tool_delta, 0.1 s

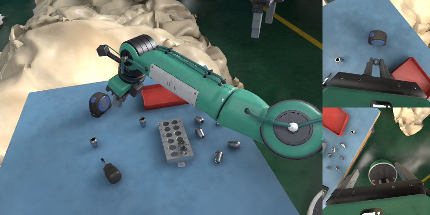R 280 325 768, 0 100 0, 58 0 82, 110. L -160 468 633, -41 87 28, 58 1 81, 20. Camera 545, -5 62 78, 100 7 0

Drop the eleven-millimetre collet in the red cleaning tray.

R500500500500500500500 L501502498500500500480
